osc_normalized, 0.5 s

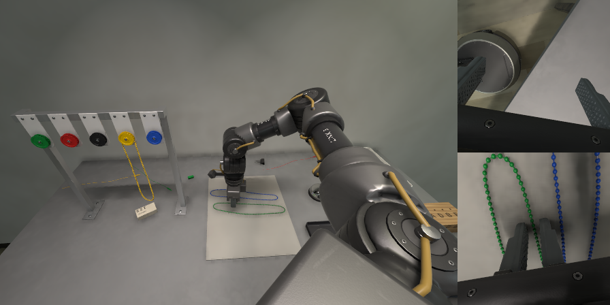R 474 -405 16, 0 0 -100, 71 -71 0, 16. L 440 340 255, 0 0 -100, 94 -34 0, 110. Base. Camera 114 -58 636, 60 -53 -60, -67 -75 0

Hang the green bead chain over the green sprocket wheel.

[0.001, 0.000, 0.024, 0.000, 0.000, 0.000, 1.00, 0.000, 0.000, 0.000, 0.000, 0.000, 0.000, -1.00, 0.000, 0.000, 0.000]
